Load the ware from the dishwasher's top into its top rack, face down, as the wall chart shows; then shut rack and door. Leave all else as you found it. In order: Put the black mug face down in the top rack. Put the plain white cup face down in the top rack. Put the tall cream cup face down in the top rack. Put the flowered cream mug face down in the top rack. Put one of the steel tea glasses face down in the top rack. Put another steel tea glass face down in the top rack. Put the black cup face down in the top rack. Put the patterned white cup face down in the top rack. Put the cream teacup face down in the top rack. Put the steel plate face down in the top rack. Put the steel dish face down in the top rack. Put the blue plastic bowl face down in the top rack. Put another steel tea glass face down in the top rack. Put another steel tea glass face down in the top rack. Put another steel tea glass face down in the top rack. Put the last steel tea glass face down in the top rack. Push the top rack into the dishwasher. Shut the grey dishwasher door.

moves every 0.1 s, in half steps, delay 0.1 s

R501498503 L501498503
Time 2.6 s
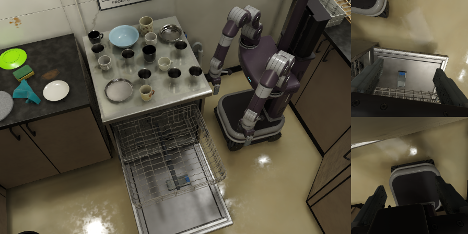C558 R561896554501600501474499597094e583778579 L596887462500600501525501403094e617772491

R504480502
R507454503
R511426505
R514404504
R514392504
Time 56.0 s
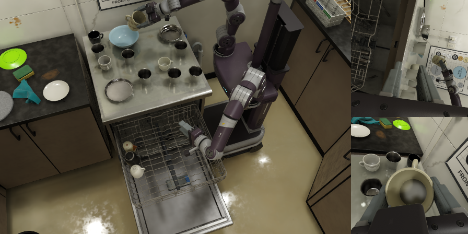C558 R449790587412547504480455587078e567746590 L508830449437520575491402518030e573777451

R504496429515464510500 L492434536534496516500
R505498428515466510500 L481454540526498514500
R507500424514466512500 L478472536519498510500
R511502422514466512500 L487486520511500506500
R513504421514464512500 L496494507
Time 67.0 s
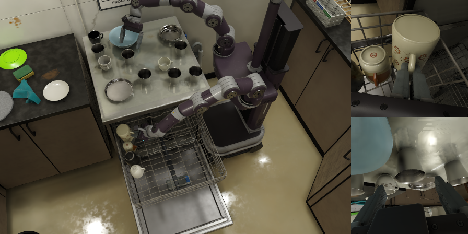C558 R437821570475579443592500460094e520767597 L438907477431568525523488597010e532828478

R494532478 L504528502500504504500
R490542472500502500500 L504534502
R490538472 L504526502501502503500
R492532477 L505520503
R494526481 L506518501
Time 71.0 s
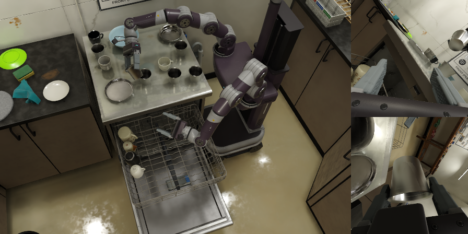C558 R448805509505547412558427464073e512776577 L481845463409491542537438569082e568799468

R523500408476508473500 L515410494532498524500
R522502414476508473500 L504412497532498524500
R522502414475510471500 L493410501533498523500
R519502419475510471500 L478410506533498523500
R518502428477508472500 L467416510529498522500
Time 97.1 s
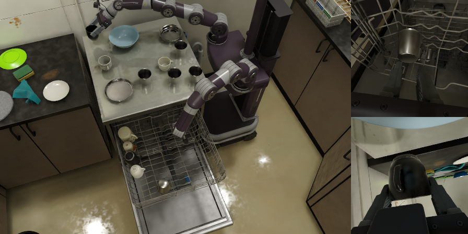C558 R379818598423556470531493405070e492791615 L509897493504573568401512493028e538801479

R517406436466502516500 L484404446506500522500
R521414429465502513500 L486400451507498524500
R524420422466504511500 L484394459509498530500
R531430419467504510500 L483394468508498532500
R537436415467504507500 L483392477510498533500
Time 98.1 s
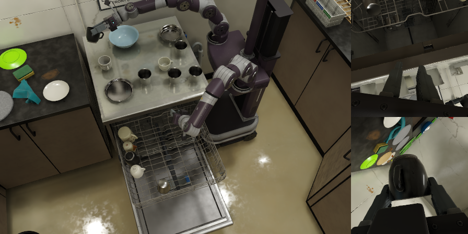C558 R395783557413521456526443422070e512769601 L499843477463555575410458487028e557775477

R567486420472510489500 L470410522511494538500
R573496421471510486500 L468414526511494538500
R576508428471510482500 L463420530511494538500
R578516433474510477500 L459422537511494538500
R575522446476510473500 L457428540511494538500
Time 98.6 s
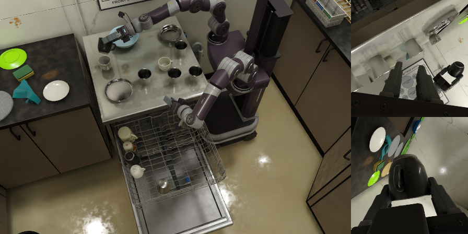C558 R414782536411521460510422438070e525765593 L490820483444532577430432478028e561768482

R573526454477510471500 L454434543511492538500
R570530461480508471500 L446436548511492538500
R563530468481508469500 L442440552511490538500
R551528478483508468500 L436444558511490538500
R540526485485506469500 L431448563512490536500
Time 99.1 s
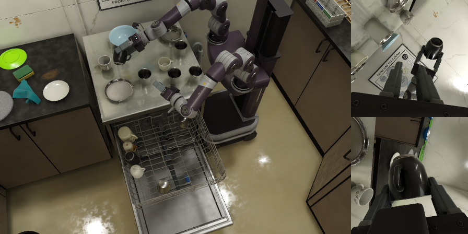C558 R432790525415537462482413455070e534757590 L476803494433505574458415468028e559765489

R524518493488504475500 L429454568511490534500
R513508498491504484500 L430462569510492531500
R506500501496502491500 L444472556508494523500
L459482541505494516500
L480490523
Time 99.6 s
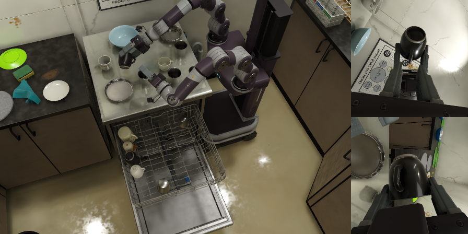C558 R437794523421549462465414462070e535754589 L459793510430481569483410459028e550767497

L495496509
R501496503499500502500 L501498503
hold
hold
hold
hold
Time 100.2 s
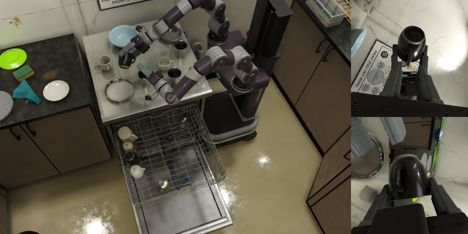C558 R437793523421548462466414462070e535754589 L457793511430479568486410458028e548768499

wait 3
B500503500
B500512500
B500525500
B500537499
B500548499
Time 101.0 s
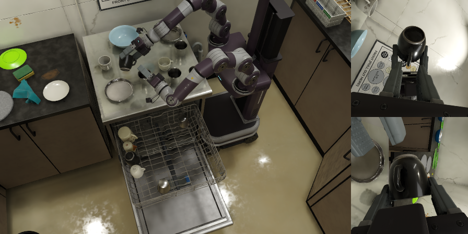C558 R439793517421548462466414462070e537754584 L459793506430480568486410458028e550768494

B500557499
B500562500
B500563500
B500564499
B501559499
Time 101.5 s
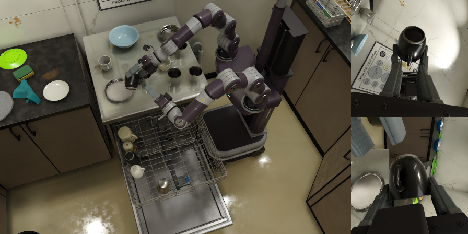C558 R449793487421548462466414462070e546754556 L469793475430479568486410458028e559768465

R502498505 B501554499
B500545500
B500532500
B500519500
hold
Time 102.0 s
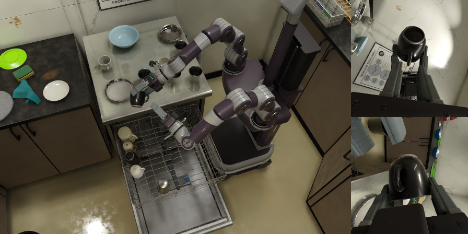C558 R456793464421548463466414462070e554754531 L476793452430479569486410458028e567768441

hold
hold
hold
hold
hold
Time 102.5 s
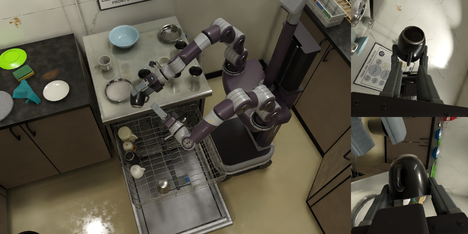C558 R456794464421548463466414462070e555754529 L476793452430479568486410458028e567768439

hold
L490492519
L480488532
L477488533
L478490529
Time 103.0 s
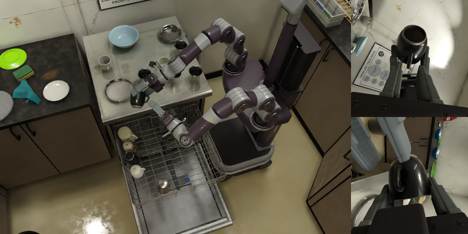C558 R456794464421548463466414462070e555754529 L473792456430479569486410458028e566768441

L480492524
L485492519
L493494512
L499498506
hold
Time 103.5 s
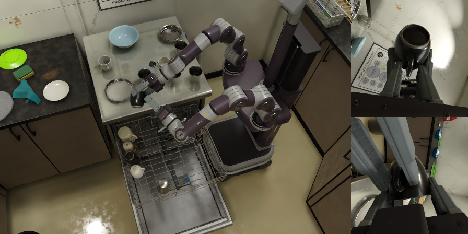C558 R456794464421548463466414462070e555754529 L468790461430479569486410458028e564768443

L502498501500500500472
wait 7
L503498499
hold
hold
hold
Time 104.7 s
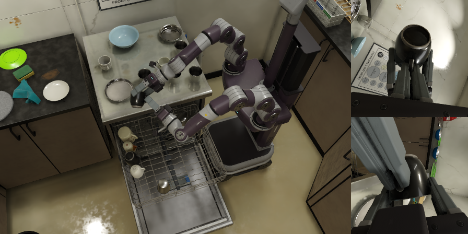C558 R456793464421548463466414462070e555754529 L468790460430479569485410458008e564768443

R501498503500500500521
hold
hold
R504498502 L504496502500500500500
hold
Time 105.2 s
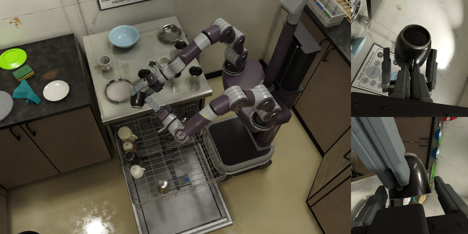C558 R456793464421548463465414462091e555754529 L468790460430480569485410458008e564768443

hold
R513492505
R531482514
R547470526504500502500
R556466539511500501500
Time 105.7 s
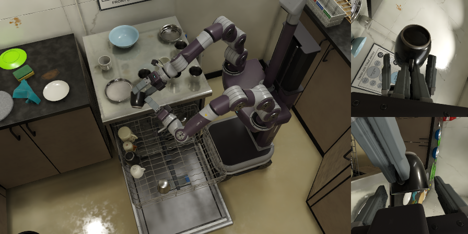C558 R460791466421548463466414462091e557753531 L469790460430480569485410458008e564768443

R541474559519498503460 L492502498
R505494583529496505460 L474514488
R470514597534496505460 L462526482495494497500
R449526602535498503475 L462536477487486495500
R441530600530498503500 L472542476480480491500
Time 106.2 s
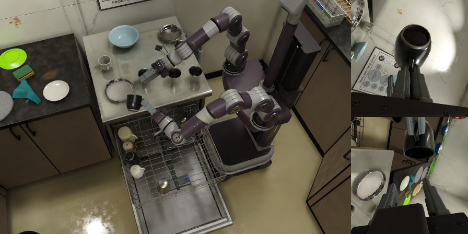C558 R462789485419552471471423443033e565747540 L463795457428483568484410460008e561772441

R439532599530498503500 L483550473474478488500
R437534595528498504500 L491556470471476487500
R436536593526498503500 L498560470471478487500
R433538594528498504500 L504564468471478487500
R436538593529498502500 L509564466471480487500
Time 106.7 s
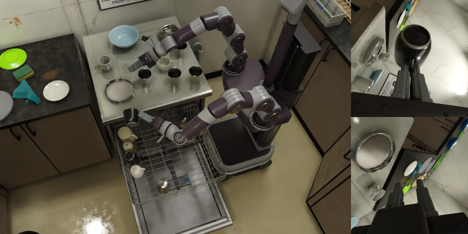C558 R445799509419556483475440424027e556749543 L459810449416507553479404479008e562771442

R435538595527498501500 L514566466469480486500
R435540595527496501500 L515566465469480486500
R436542593527496501500 L515568465469482486500
R438542594530498500500 L516568463469484486500
R441542593530498498500 L516568461469484486500
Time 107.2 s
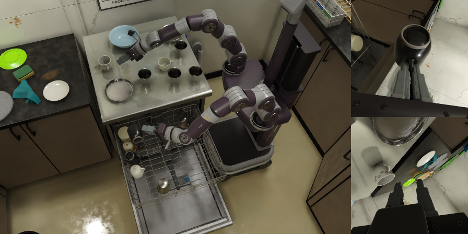C558 R427810533419559494478460411027e541756547 L462829440410531532468405501008e565769443

R442544594532496499500 L515568460469484486500
R445542593535494498500 L516570458468486483500
R453540586537496495500 L514570458468488483500
R468532567532496495500 L512568457468488483500
R483518541525498495500 L510568456468490483500
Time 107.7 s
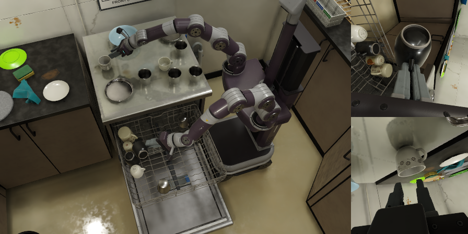C558 R412822555422562508482490402027e527768553 L466848428414551509452415522008e564772443

R494504519517498498500 L508566456467490482500
R499498506 L506566455468492480500
L504564454468494480500
L500560454468494480500
L497560455468496478500
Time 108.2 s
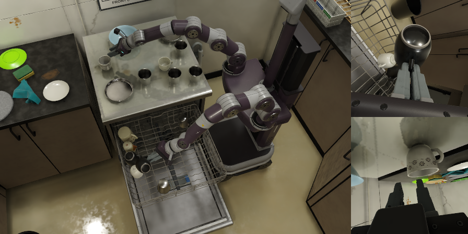C558 R410823559422562513483500401027e523772553 L467867417426566487435435540008e559781443

L493558458469498477500
L491556459469498477500
L489554458469500477500
L487552461469502477500
L485554465471504478500
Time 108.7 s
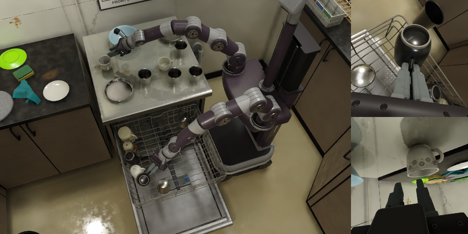C558 R410823559422562513483500401027e523772553 L465883405443575467423465554008e553798443

L486556467472504476500
L487556470473504474500
L488560475473506474500
L492564482474506477500
L498562487478506481500
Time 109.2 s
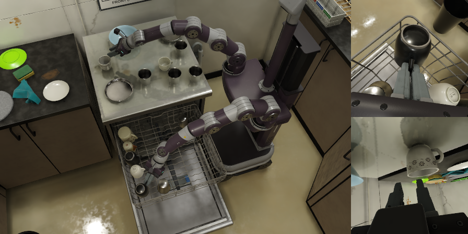C558 R410823559422562513483500401027e523772553 L462900398461578452421499562008e543818443

L503552495484504487500
L503534499492502493500
Le501534503
L502500501
hold
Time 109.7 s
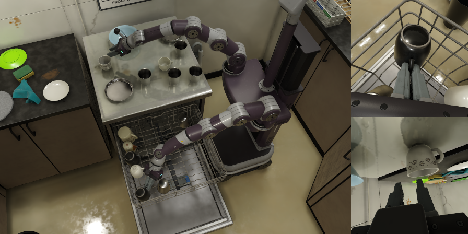C558 R410823559422562513483500401027e523772553 L462910396467577446423512563008e541834444

hold
hold
L502496501
R504498497
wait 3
R486512504500502500500
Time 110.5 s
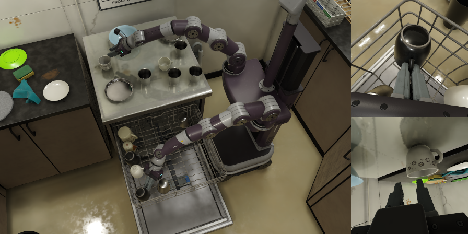C558 R410824559422562513483500401027e523772553 L462910397467577446423512563008e541835445

R468526508
R464530508502502501500
R471524507
R477516505
R479514505499500502500
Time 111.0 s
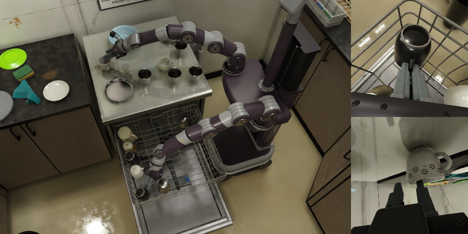C558 R403830560423562515482501402027e517781553 L462910397467577446423512563008e541834445

R487508502
hold
hold
R504496500500500500473
hold
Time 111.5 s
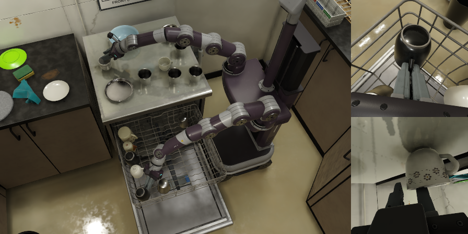C558 R400832561422561514482500402027e514786554 L462910397467577446423512563008e541834445

R502498501
hold
hold
hold
R504496500
R521488500
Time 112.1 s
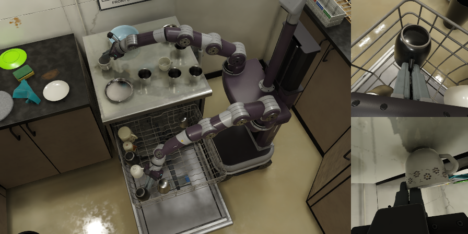C558 R400832561423562514482500402007e514786554 L462910397467577446423511563008e541834445

R540478501
R567474502
R588482505
R596494504
R591504504
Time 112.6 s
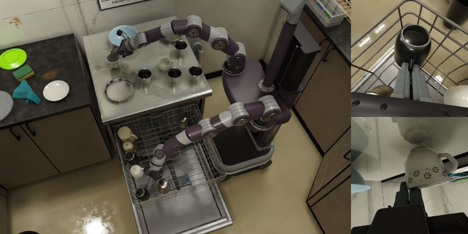C558 R415828562422561514482500402007e524771554 L462910397467577446423512563008e541834445

R576510503
R556512501
R538516500
R525516500
R513508500
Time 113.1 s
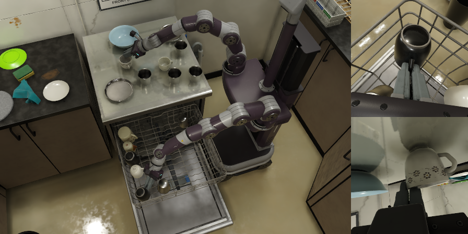C558 R430831563422561514482500402007e537764555 L462910397467577446423512563008e541835445

R506504501501500498520
R504504502
hold
hold
hold
hold
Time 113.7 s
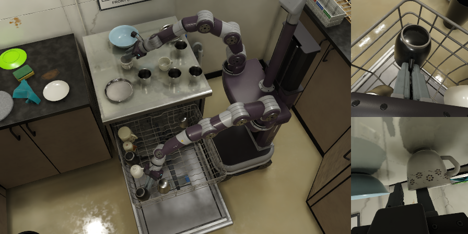C558 R431832563423562514482500402027e538764555 L462910397467577446423511563008e541835445

R505496498
R521482495
R539468491500502500540
R546460486497508496540
R545460479496516491540
R527474471495522484530
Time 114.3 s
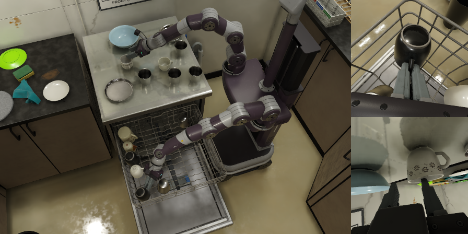C558 R438826561423562516479500402060e544759554 L462910397467577446423512563008e541835445

R510486465493528480500
R499494461491530479500
R497494464491528479500
R500496475493522483500
R502498488497514489500
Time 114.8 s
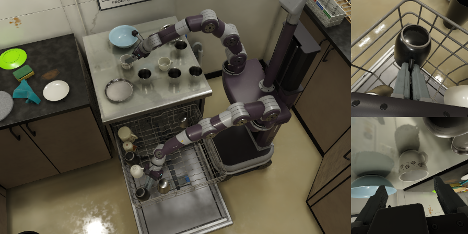C558 R440822553440575528456499410090e540758547 L462910397467577446423511563008e541835445

R501498494497508496500
hold
R502498501500500500500
hold
hold
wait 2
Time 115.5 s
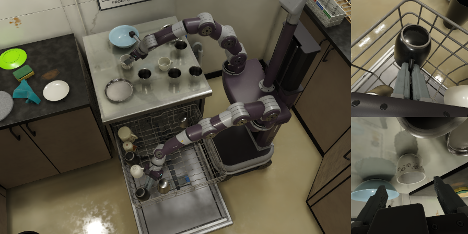C558 R440822551446579531450500413090e537760546 L462910397467577446423511563008e541835445

R491512504500506500500 L501514503497502501500
R477528508500510500500 L502530505496504503500
R470540513500508500500 L503536504
R473540517 L504528502
R478534515499502502500 L506520501
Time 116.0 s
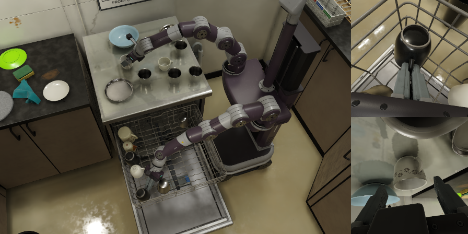C558 R435829553449579534446500416090e532765545 L462917397465576445424512564008e542840445

R484526512 L506516501
R487520511 L504508502
R490518510
R494508506
L504498500
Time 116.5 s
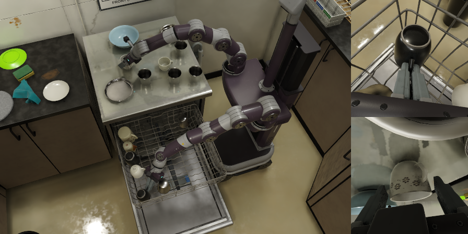C558 R431836556449579534445500416090e527770546 L462920397465576445424512564008e543844445

hold
R503498499500500500460 L503496499500500500518
R503498499500500500460
R502498501500500500460
R502498501500500500490
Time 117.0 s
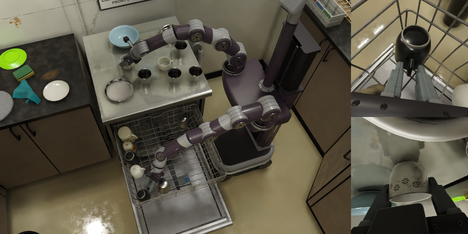C558 R430836556449579534445500416070e526770546 L463920397465576445424512564026e543844445

R503498499500500500490
R503498499500500500490
L504494502
L509482512
R502494501 L518466526
R502476501 L524450536504498502500
R503454499499498502500 L526440544510498503500
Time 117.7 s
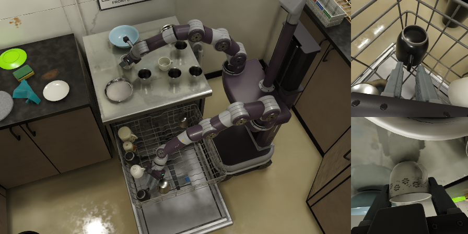C558 R430836556449579534445500416070e526771546 L465915401465576445424511564026e543838446

R501442494497494510500 L528426554517496502500
R500440487494490519500 L527414563525494504500
R500444475491484525500 L522410564529492505500
R500450462489480528500 L516406563533492506500
R501456448487480529500 L511406563535490507500
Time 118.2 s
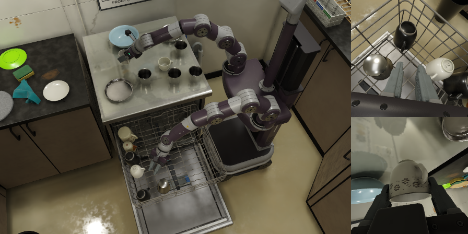C558 R430822552435572524454488412070e533763547 L470894416462583458421495561026e547810451

R504462438484480530500e521484500 L507404563535490507500e525412509
R508466431484478530500e534482496 L505400562536490508500
R510468426483478527500 L506400560538492509500
R513472418480476524500 L506398560537490511500
R516476411479474523500 L507398558537490511500
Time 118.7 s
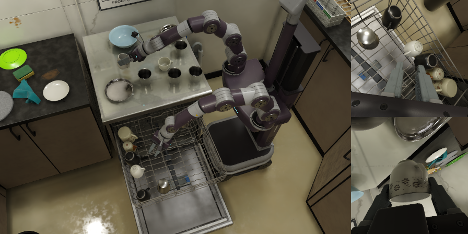C558 R431813534416555501477466409070e543758547 L472869432456588482418470549026e555785453

R520480408476474519500 L507396558537490511500
R525484407476474514500 L509396555536490513500
R525488407475474512500 L512396554536490513500
R527490408473472508500 L514398553536490513500
R529490413473472504500 L515396552536490513500
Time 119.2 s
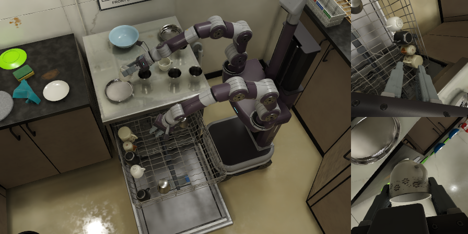C558 R437809510413539470504445417070e551765545 L474842447446584505420447527026e567769456

R531492417473472499500 L519396549535488515500
R533496422473472495500 L522396548537488516500
R533498431473472490500 L523402546534488516500
R532500437475472487500 L523402546534488516500
R530500444476474485500 L524408545534488516500
